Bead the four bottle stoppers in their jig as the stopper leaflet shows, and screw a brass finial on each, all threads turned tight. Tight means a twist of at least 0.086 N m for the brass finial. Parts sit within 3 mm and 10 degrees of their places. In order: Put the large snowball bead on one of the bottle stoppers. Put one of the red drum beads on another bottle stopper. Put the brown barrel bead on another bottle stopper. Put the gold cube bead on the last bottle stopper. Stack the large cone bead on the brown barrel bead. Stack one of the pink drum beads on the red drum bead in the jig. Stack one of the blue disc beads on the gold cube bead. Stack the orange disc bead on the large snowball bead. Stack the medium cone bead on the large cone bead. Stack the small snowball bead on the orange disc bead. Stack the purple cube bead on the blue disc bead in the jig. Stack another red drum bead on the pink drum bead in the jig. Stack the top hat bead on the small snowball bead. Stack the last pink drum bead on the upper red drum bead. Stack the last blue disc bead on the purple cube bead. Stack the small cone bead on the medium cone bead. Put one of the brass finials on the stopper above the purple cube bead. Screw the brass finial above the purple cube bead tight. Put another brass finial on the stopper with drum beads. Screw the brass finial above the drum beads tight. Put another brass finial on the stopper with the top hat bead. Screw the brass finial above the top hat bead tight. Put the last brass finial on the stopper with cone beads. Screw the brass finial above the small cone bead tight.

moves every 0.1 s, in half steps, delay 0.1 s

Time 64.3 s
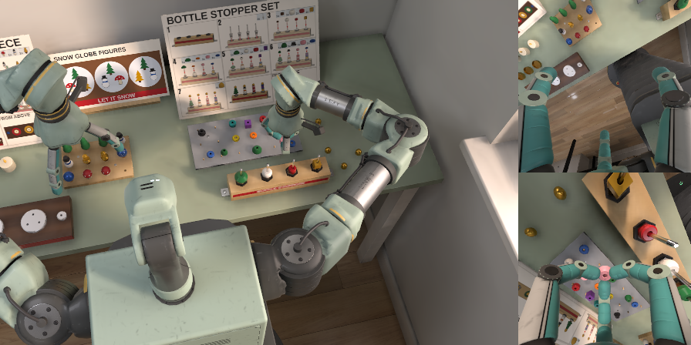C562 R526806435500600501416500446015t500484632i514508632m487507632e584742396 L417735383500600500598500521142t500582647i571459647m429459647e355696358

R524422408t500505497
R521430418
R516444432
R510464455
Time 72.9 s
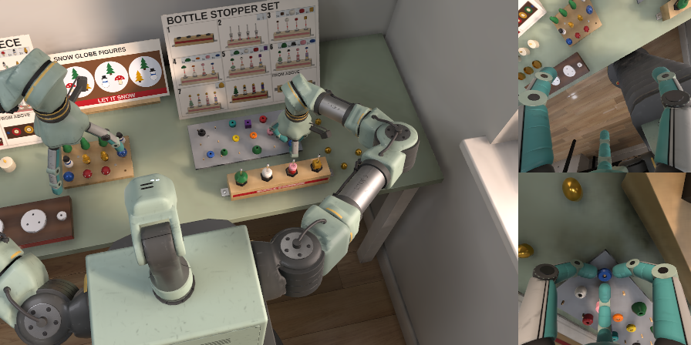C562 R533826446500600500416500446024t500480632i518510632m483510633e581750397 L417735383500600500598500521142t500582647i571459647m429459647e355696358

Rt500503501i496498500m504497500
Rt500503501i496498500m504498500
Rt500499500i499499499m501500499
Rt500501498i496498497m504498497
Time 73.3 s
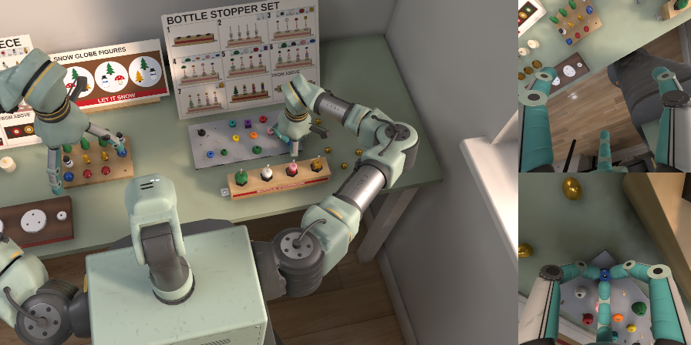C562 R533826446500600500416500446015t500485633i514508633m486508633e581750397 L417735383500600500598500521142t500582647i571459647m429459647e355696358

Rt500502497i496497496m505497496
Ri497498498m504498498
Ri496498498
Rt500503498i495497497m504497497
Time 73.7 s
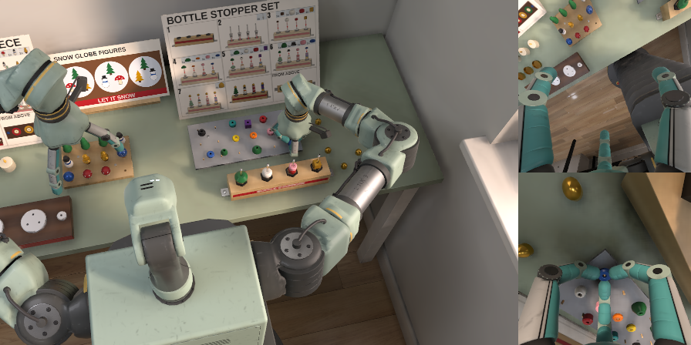C562 R533826446500600500416500446015t500484632i514508632m487507632e581750397 L417735383500600500598500521142t500582647i571459647m429459647e355696358

Rt500504498m505497497
Ri494496496
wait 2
R500488498
R502476496
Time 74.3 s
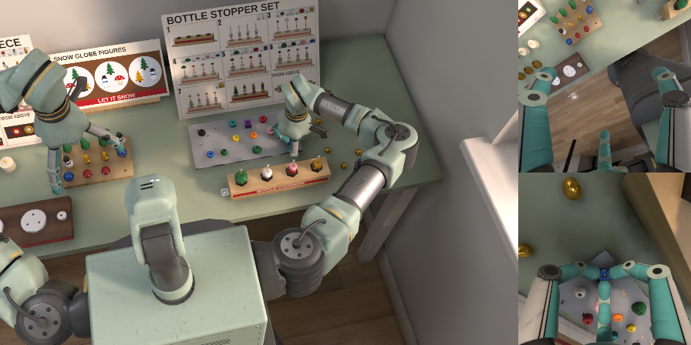C562 R533826446500600500416500446015t500484632i514508632m487507632e581750397 L417735383500600500598500521142t500582647i571459647m429459647e355696358

R505450490
R510426477
R521410460
R531406443500500498500
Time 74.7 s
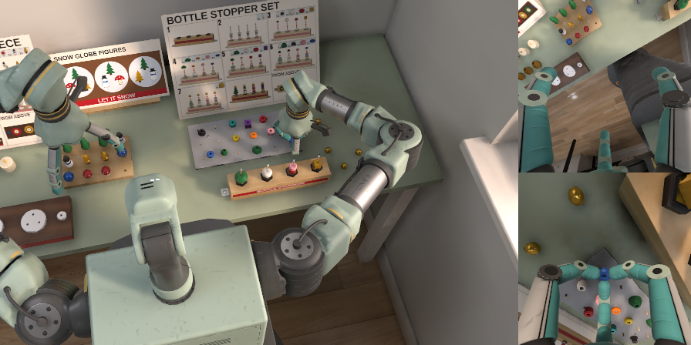C562 R534821445500600500416500446015t500484632i513508632m487507632e583747396 L417735383500600500598500521142t500582647i571459647m429459647e355696358

R538408430
R543412422
R545416420
R545422420
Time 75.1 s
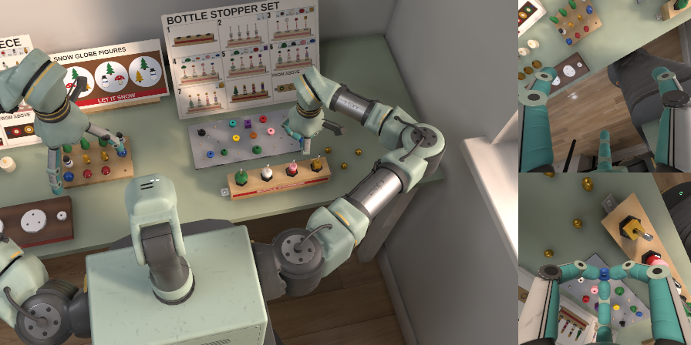C562 R540806435501600500416501446015t500484632i513508632m487507632e592740388 L417735383500600500598500521142t500582647i571459647m429459647e355696358

R540432428
R531446441
R519464460
hold
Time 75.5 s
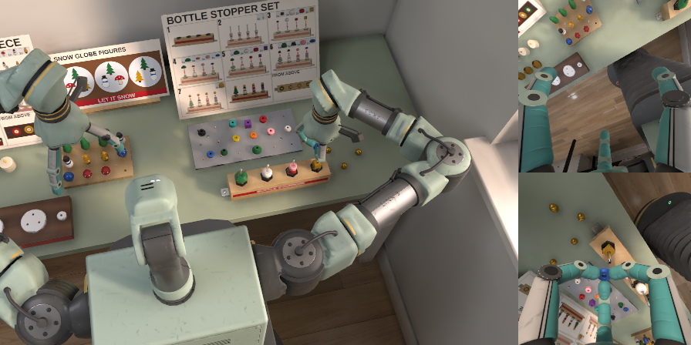C562 R547795423501600500416501446015t500484632i513508632m487507632e600735378 L417735383500600500598500521142t500582647i571459647m429459647e355696358

Rt500505497i495495496m505496497
hold
hold
hold
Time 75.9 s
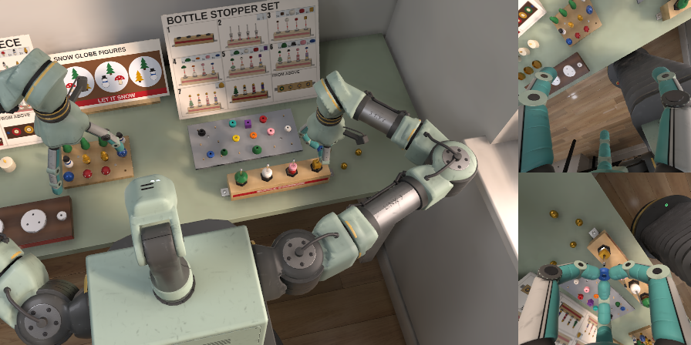C562 R548793421501600500416500446014t500484632i513508632m487507632e601735376 L417735383500600500598500521142t500582647i571459647m429459647e355696358

hold
hold
hold
R498512498
R498526498
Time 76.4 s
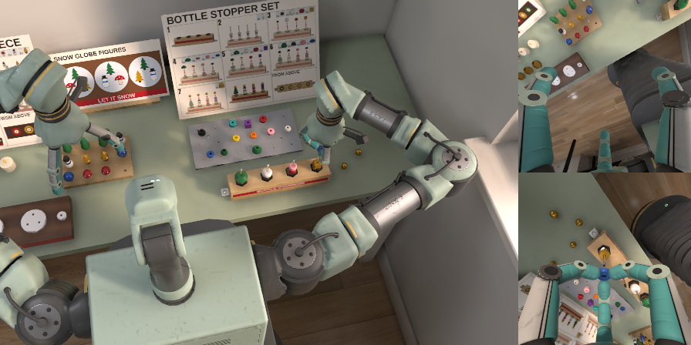C562 R548793421501600500416500446014t500484632i513508632m487507632e601735376 L417735383500600500598500521142t500582647i571459647m429459647e355696358

R498532498
R498526498
R498518498
R498514498
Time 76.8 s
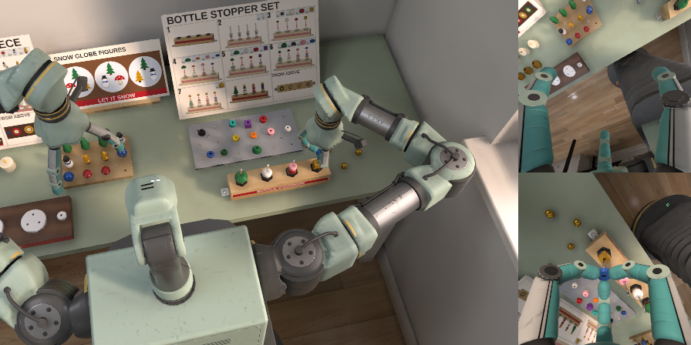C562 R548798421501600500416500446014t500484632i513508632m487507632e601736376 L417735383500600500598500521142t500582647i571459647m429459647e355696358

R498520498
R500528498
R500540498
R500546498
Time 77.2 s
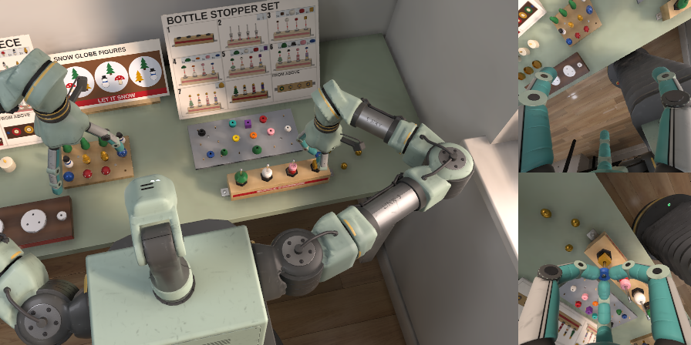C562 R548802421501600500416500446014t500484632i513508632m487507632e601737376 L417735383500600500598500521142t500582647i571459647m429459647e355696358

R498540498
R498530498t500504497i497496497m504497497
Rt500501499i499499499m501499499
Rt500499500i501500500m499500500
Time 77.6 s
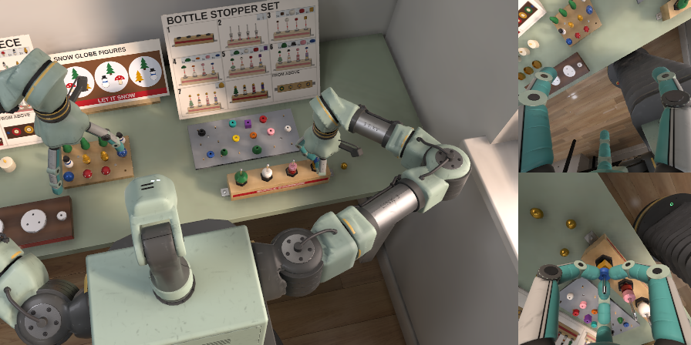C562 R548808421501600500416500446015t500484632i514507632m487507632e601740376 L417735383500600500598500521142t500582647i571459647m429459647e355696358

Rt500498500i502501500m498501500
R500498496t500496500i503502500m496502500
Rm496503500
hold
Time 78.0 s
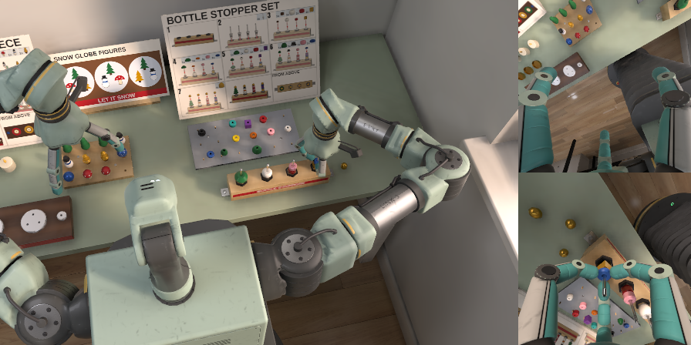C562 R548809421501600500416500446020t500481632i516509632m485508632e601740376 L417735383500600500598500521142t500582647i571459647m429459647e355696358

hold
Rt500500501i501501501
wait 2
R498482498t500499500i501501500m499501500
R498466498
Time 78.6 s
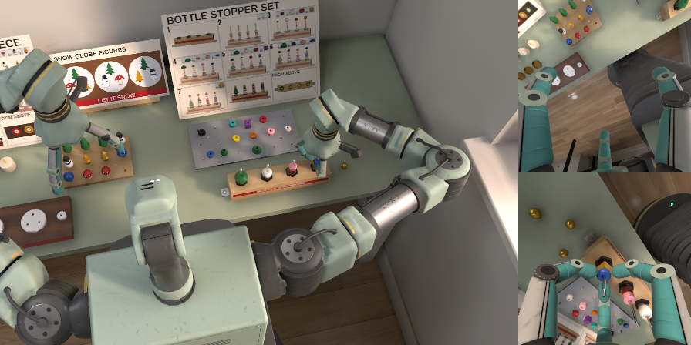C562 R548809421501600500416500446024t500480633i517510633m482510632e601740376 L417735383500600500598500521142t500582647i571459647m429459647e355696358

R498448498
R496440500
R487452507500494500500
R471470519500490500500e481486532
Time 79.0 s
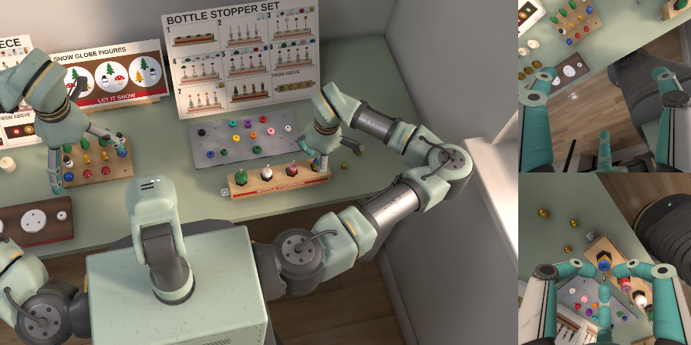C562 R548802421501600500416500446026t500479633i518511633m482510632e601738376 L417735383500600500598500521142t500582647i571459647m429459647e355696358

R454496530500484500500e466494551
R440516543500478500500
R421534557500472500500
R406544568502466500500
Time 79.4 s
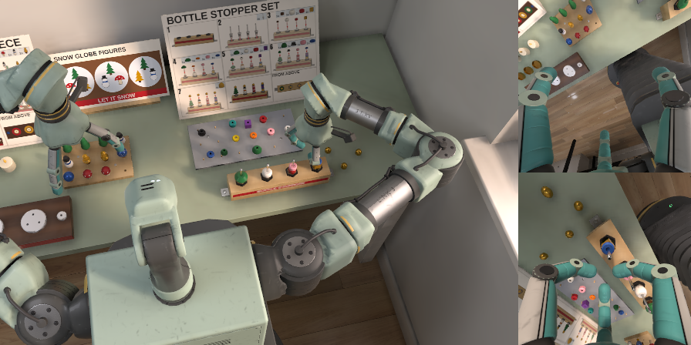C562 R541801427500600500421500438026t500479633i518511633m482510632e597737382 L417735383500600500598500521142t500582647i571459647m429459647e355696358

R394552575502462500500
R388554580502460500500
R386554580500460500500
R390552580502460502500
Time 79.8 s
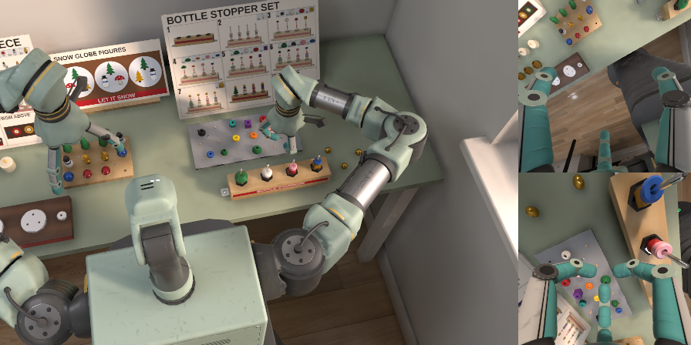C562 R522811441501600500438500422026t500479633i518511633m482510632e578742400 L417735383500600500598500521142t500582647i571459647m429459647e355696358

R402548569502464502500
R419538557502470500500
R447524537502480500500
hold
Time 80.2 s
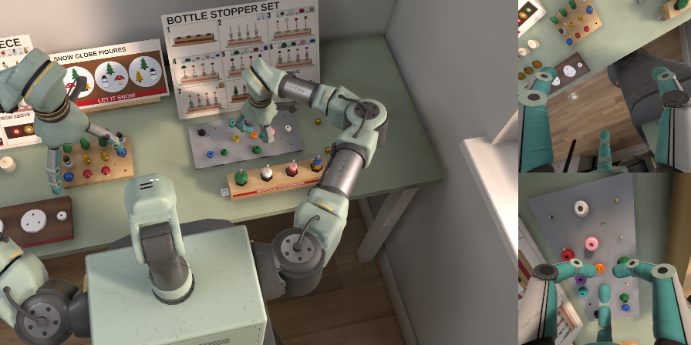C562 R508818450500600500452500412026t500479633i518511633m482510632e566745408 L417735383500600500598500521142t500582647i571459647m429459647e355696358

hold
hold
hold
hold
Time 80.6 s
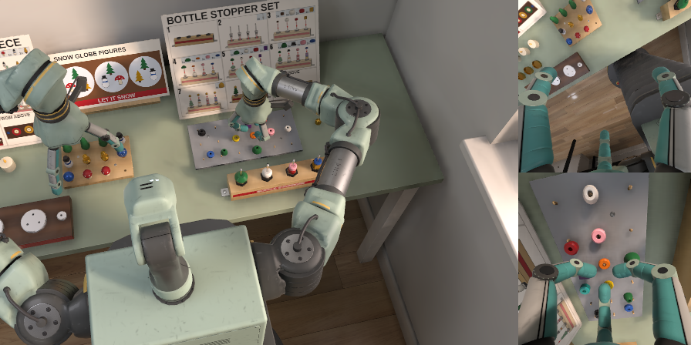C562 R506819452500600500454500411026t500479633i518511633m482510632e562746410 L417735383500600500598500521142t500582647i571459647m429459647e355696358

hold
R500516498
R500532498
R500544498
R500540498
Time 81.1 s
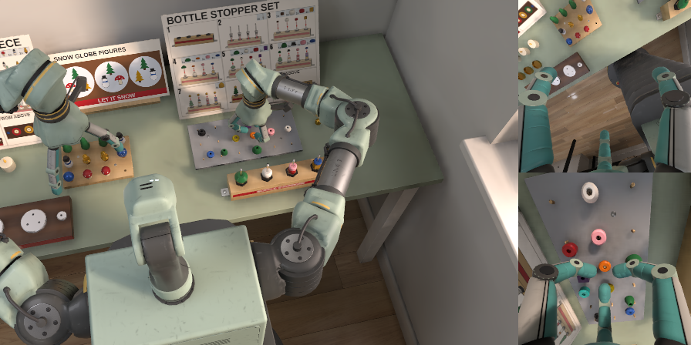C562 R506822452500600500454500411026t500479633i518511633m482510632e561747410 L417735383500600500598500521142t500582647i571459647m429459647e355696358

R500526498
hold
hold
Rt500505500i496498500m503498500
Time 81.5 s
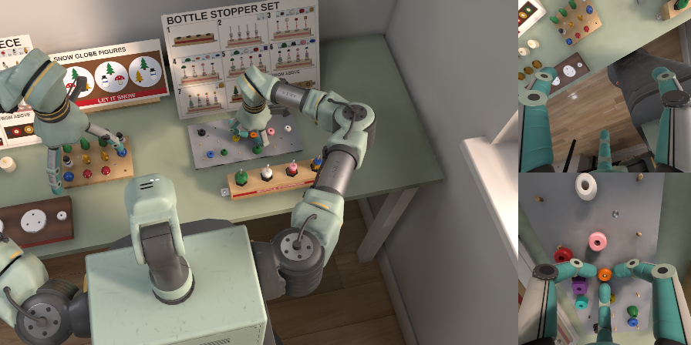C562 R506826452500600500454500411026t500479633i518511633m482510632e560751409 L417735383500600500598500521142t500582647i571459647m429459647e355696358

Ri496497500m504498500
Rt500505500i496497500m504498500
Rt500504500i495497500m504498500
Rt500504500m504498500
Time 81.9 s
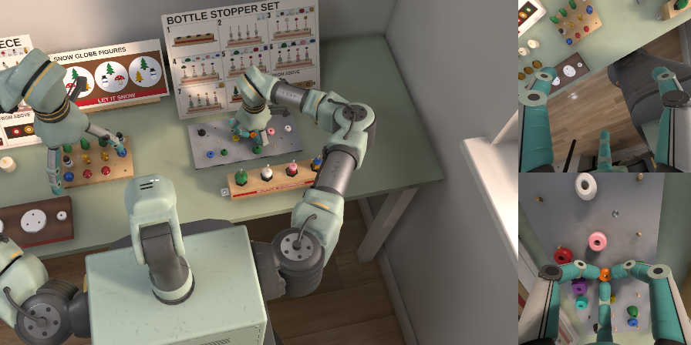C562 R506826452500600500454500411017t500484633i514508633m485508632e560751409 L417735383500600500598500521142t500582647i571459647m429459647e355696358

Rt500499499i500500499m504498500
Rt500501499i497498498m502499499
Rt500503498i494497496m504498497
Rt500504498i494497497
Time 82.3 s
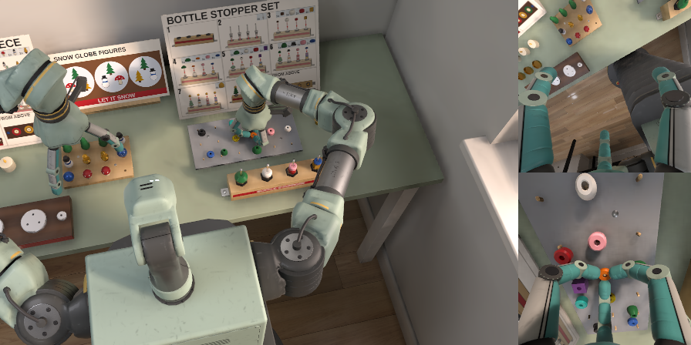C562 R506826452500600500454500411014t500484633i513508633m487507633e561751409 L417735383500600500598500521142t500582647i571459647m429459647e355696358

Rt500504497i494496496m505497496
Rt500505497i493496496
Ri492495495m506496495
hold
Rt500506497m507496495
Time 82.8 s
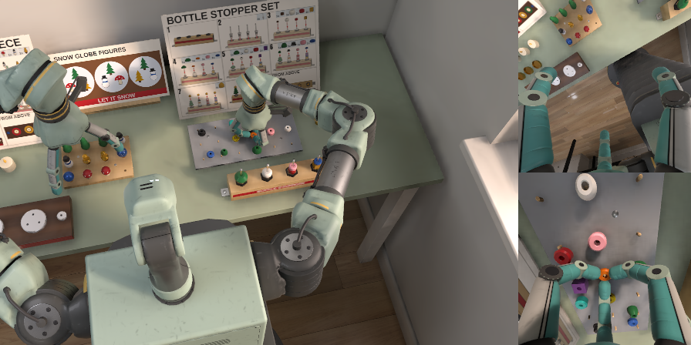C562 R506826452500600500454500411014t500485633i513508633m487507633e560751409 L417735383500600500598500521142t500582647i571459647m429459647e355696358

hold
R500492498
R500484498
R503462490
R506434473
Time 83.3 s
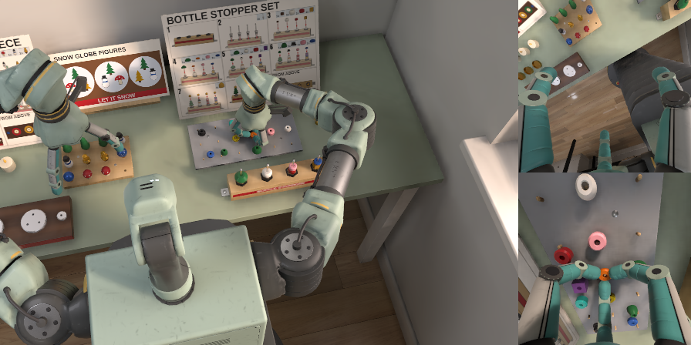C562 R506826452500600500454500411014t500485633i513508633m487507633e561750409 L417735383500600500598500521142t500582647i571459647m429459647e355696358

R511412447500502500500
R515404422500506500500
R521406400498510500500
R522414388498512500500
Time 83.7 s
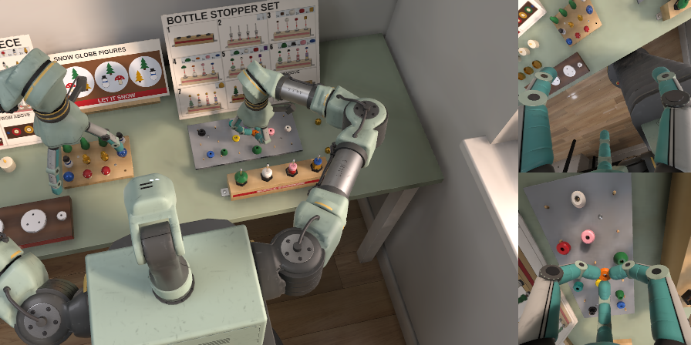C562 R508814446500600501453501412014t500485633i513508633m487507633e566744408 L417735383500600500598500521142t500582647i571459647m429459647e355696358

R524420382498514500500
R526424379498514500500
R524430385498512500500
R521440400498510500500
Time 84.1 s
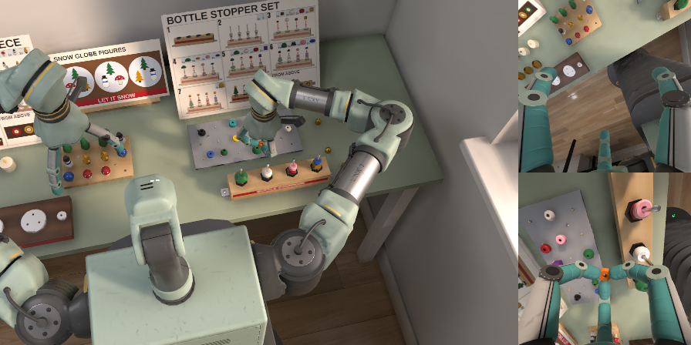C562 R512801428500600501447500415014t500485633i513508633m487507633e577738401 L417735383500600500598500521142t500582647i571459647m429459647e355696358

R514456425
R508474455
hold
Ri493494495m507496494
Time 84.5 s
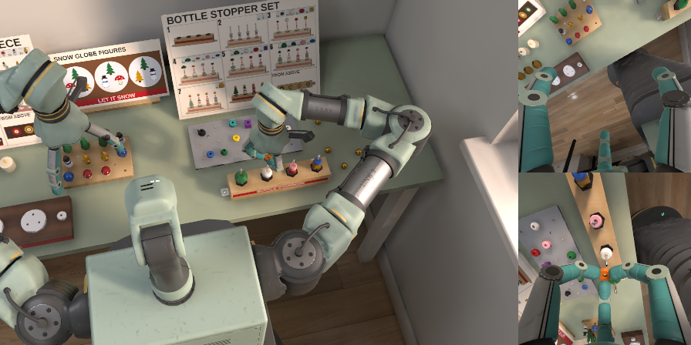C562 R515793414500600500444500417014t500485633i513508633m487507633e583735397 L417735383500600500598500521142t500582647i571459647m429459647e355696358

hold
hold
hold
hold
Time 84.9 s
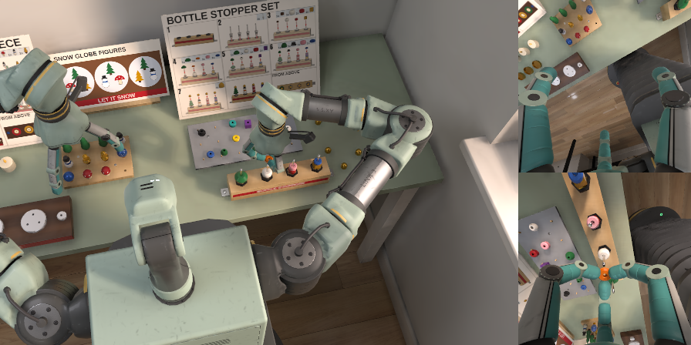C562 R515793414500600500443500418014t500485633i513507633m487507632e583735397 L417735383500600500598500521142t500582647i571459647m429459647e355696358

hold
hold
R498512500501502494500
R496524500503502490500
R496530500503500490500e478506520
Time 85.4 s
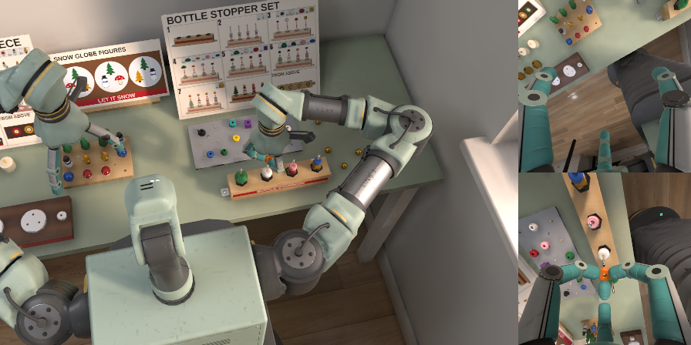C562 R515793414500600500443500418014t500484633i514507633m487507632e583735397 L417735383500600500598500521142t500582647i571459647m429459647e355696358

R498526498e485506511
R500518498e491502507
R500516496
R500528498
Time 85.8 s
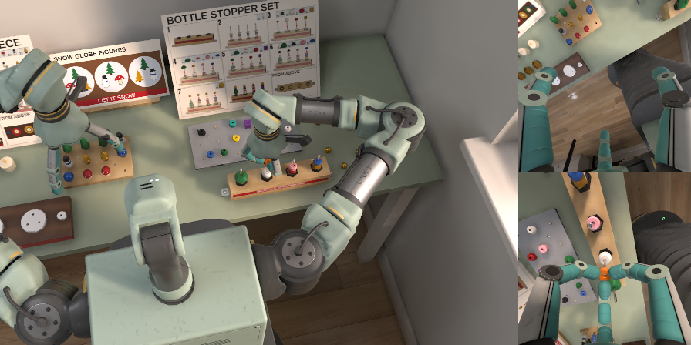C562 R515798414505600501443503418014t500484633i514507633m487507632e581735399 L417735383500600500598500521142t500582647i571459647m429459647e355696358

R500544498
R500552498
R500548498t500505496i495496497m505497497
R500530498t500502499i498499499m502499499
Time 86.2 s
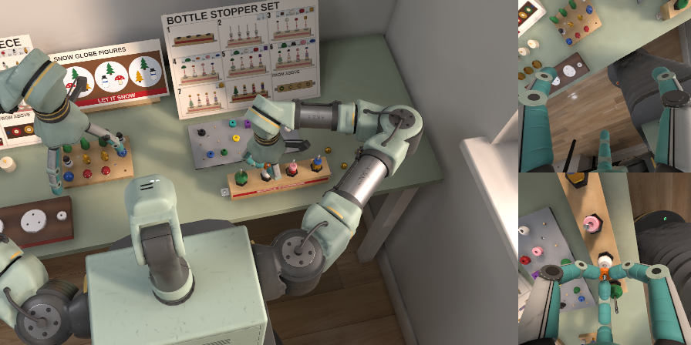C562 R515804414505600501444503418014t500484633i514507633m487507632e580739399 L417735383500600500598500521142t500582647i571459647m429459647e355696358

Rt500499500i501500500m499500500
Rt500497500i502501500m498501500
Rt500496500i503502500m497502500
Ri503502500
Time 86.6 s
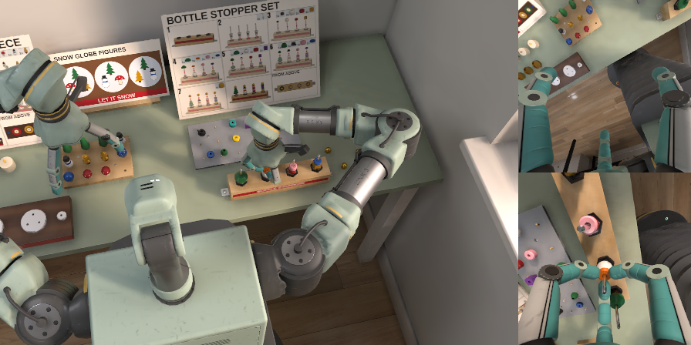C562 R515808414505600501443504418016t500483633i514507633m487507632e580741399 L417735383500600500598500521142t500582647i571459647m429459647e355696358

R500498498
hold
Rt500500499m499501500
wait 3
R500484498500500504500t500496500i503502499m496502500
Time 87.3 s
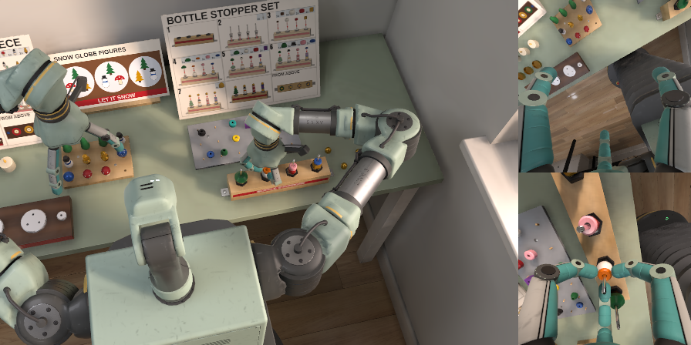C562 R515808414505600501443504418022t500481632i517509633m484510632e580741399 L417735383500600500598500521142t500582647i571459647m429459647e355696358

R500468498499500508500t500495500
R500450498499500510500i503502500
R500442502
R494442525
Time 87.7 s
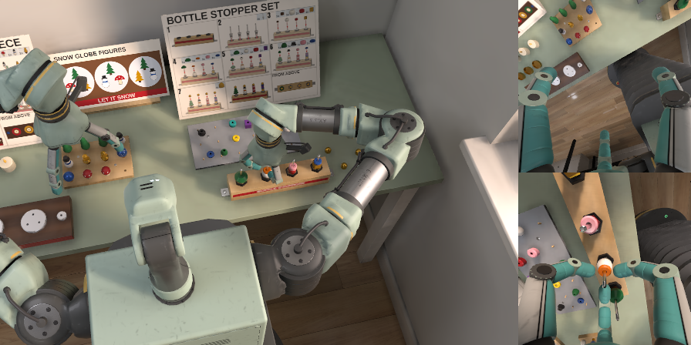C562 R515805414501600501443501418030t500476633i520511632m480511632e582740398 L417735383500600500598500521142t500582647i571459647m429459647e355696358

R487452555
R480486588
R475526609
R475566609
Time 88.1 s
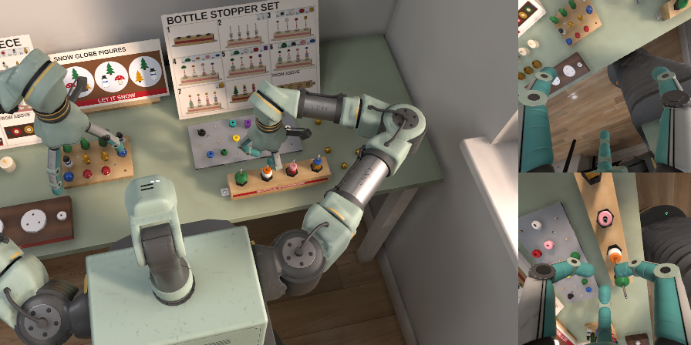C562 R513797421500600500443500418031t500476632i520511633m480512632e580736399 L417735383500600500598500521142t500582647i571459647m429459647e355696358

R478592596
R486600567
R491592539
R497564516502500500500
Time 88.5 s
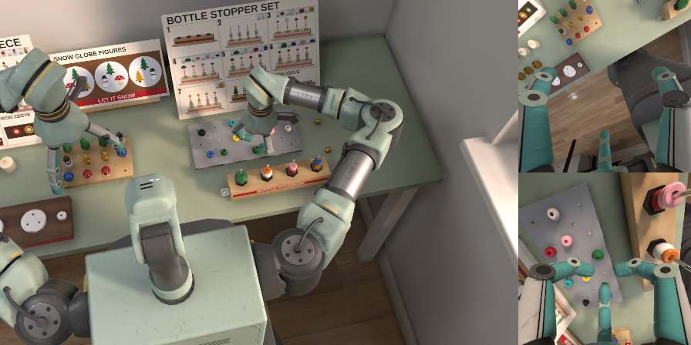C562 R509810438500600499443499418031t500476632i520511633m480512632e571742405 L417735384500600500598500521142t500582647i571459647m429459647e355696358

hold
hold
hold
hold
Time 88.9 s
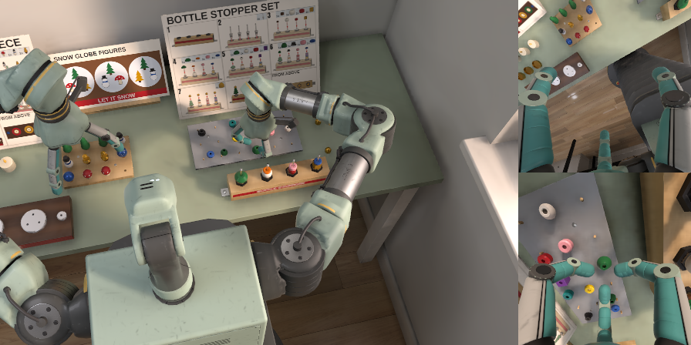C562 R509818440500600500443500418031t500476632i520511633m480512632e569747406 L417735383500600500598500521142t500582647i571459647m429459647e355696358

hold
R500516498
R500534498
R500548498
R500548498
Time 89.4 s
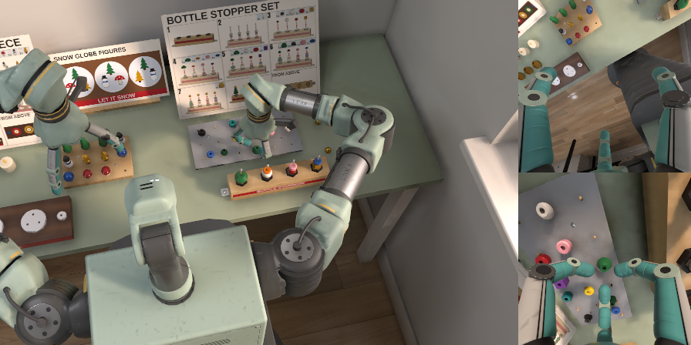C562 R509820440500600500443500418031t500476632i520511633m480512632e569748405 L417735383500600500598500521142t500582647i571459647m429459647e355696358

R500534498
hold
hold
Rt500505500i496498500m503498500
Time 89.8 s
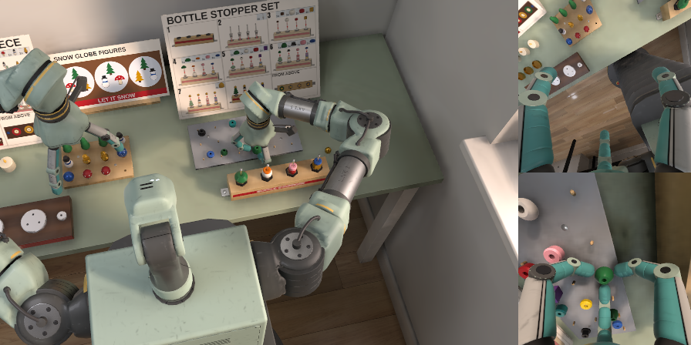C562 R509827440500600500443500418031t500476632i520511632m480512632e568752405 L417735383500600500598500521142t500582647i571459647m429459647e355696358

Rt500506500m504498500
Ri496498500
Rt500501500i496498500m504498500
Rt500498500i501500500m504498500
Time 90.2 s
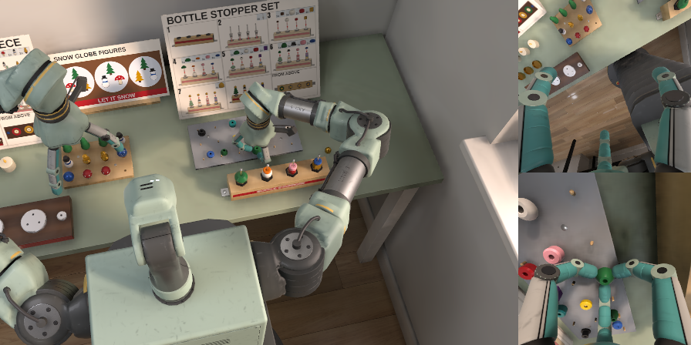C562 R509827440500600500443500418023t500480632i517510632m483510632e568752405 L417735383500600500598500521142t500582647i571459647m429459647e355696358

Rt500500499i498499499m502499499
Rt500504497i494497496m505497496
Rt500506497i492496495m506496495
Rt500504498i494497496m505497496
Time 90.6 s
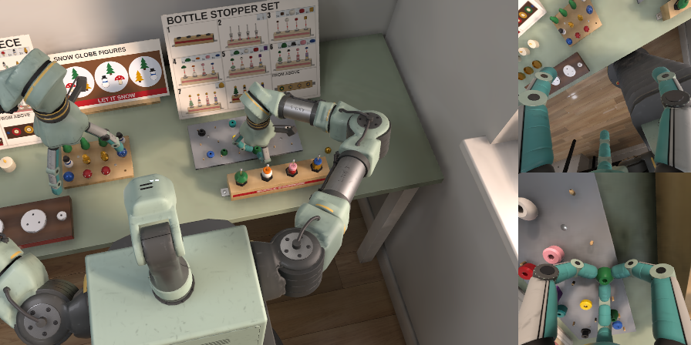C562 R509827440500600500443500418021t500480631i516509632m485509632e568752405 L417735383500600500598500521142t500582647i571459647m429459647e355696358

Rt500504498i493497496m506497496
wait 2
R500488498
R500474498
R497444492
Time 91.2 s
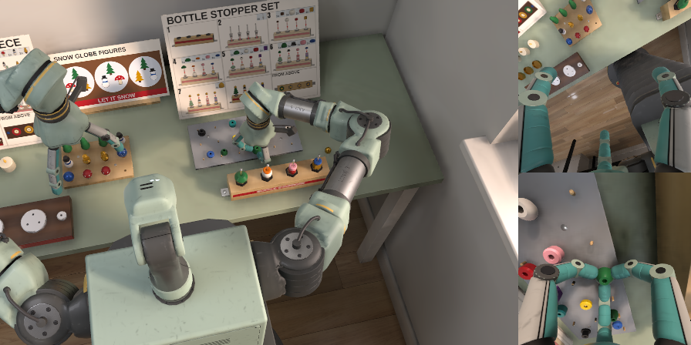C562 R509827440500600500443500418021t500481631i516509632m484509632e568752405 L417735383500600500598500521142t500582647i571459647m429459647e355696358

R492418483
R485400463500502500500
R479392444500504500500
R471398422500508500500
